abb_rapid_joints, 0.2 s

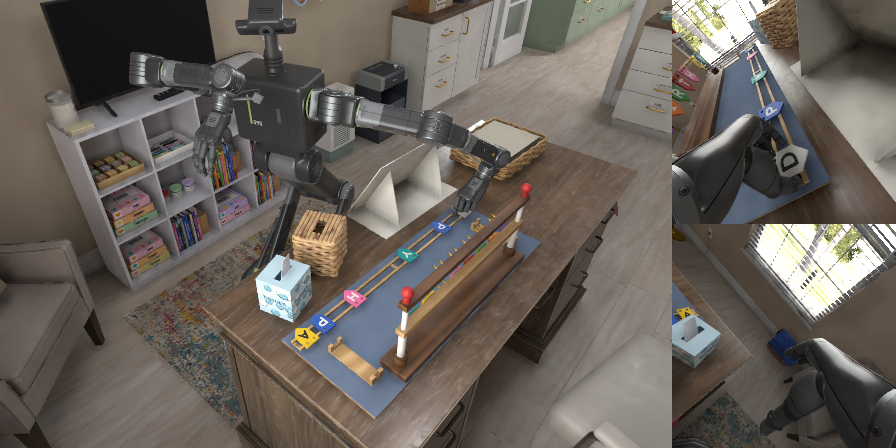R joints 120 7 -87 97 -99 93 -91, 428 76 1149, 0 0 -100, 100 0 0, 96, tips 15 -12 123, 21 106 124, 4 106 125, -13 107 122, -28 104 102. L joints 111 91 111 56 72 95 22, -107 658 807, -5 -14 -99, -95 31 1, 34, tips 15 -12 125, 15 -79 126, 6 -44 74, -10 -40 66, -21 -39 60. Torso joints 283. Base. Camera 1325 866 1838, -70 -35 -62, -43 90 -1
T_ROB_R: MoveAbsJ [119.7,7.1,-86.5,97.0,-99.5,93.4,-90.8], vmax, fine, tool0;
T_ROB_R: g_MoveTo 96.0;
T_ROB_R: Set_thumb [14.9,-12.0,123.1];
T_ROB_R: Set_index [21.1,105.7,124.2];
T_ROB_R: Set_middle [3.9,106.3,125.3];
T_ROB_R: Set_ring [-12.6,106.7,121.6];
T_ROB_R: Set_little [-28.2,104.4,102.2];
T_ROB_L: MoveAbsJ [110.6,91.5,111.2,56.4,72.3,94.9,22.2], vmax, fine, tool0;
T_ROB_L: g_MoveTo 33.8;
T_ROB_L: Set_thumb [15.4,-12.4,124.8];
T_ROB_L: Set_index [14.9,-78.8,125.6];
T_ROB_L: Set_middle [6.4,-43.6,74.5];
T_ROB_L: Set_ring [-9.8,-40.3,65.8];
T_ROB_L: Set_little [-21.1,-38.8,59.9];
Set_torso [283.4];
Set_base [0.0,0.0,0.0];

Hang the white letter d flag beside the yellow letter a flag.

T_ROB_R: MoveAbsJ [119.7,7.0,-86.5,96.9,-99.4,93.4,-90.8], vmax, fine, tool0;
T_ROB_L: MoveAbsJ [110.8,91.7,111.4,56.2,72.2,94.9,22.2], vmax, fine, tool0;
T_ROB_L: g_MoveTo 29.9;
T_ROB_L: Set_thumb [14.3,-16.4,124.3];
T_ROB_L: Set_index [14.8,-78.9,125.6];
T_ROB_L: Set_middle [5.7,-44.0,74.0];
T_ROB_L: Set_ring [-9.9,-40.3,65.8];
T_ROB_L: Set_little [-20.8,-38.7,60.0];
Set_base [0.2,-0.1,0.0];
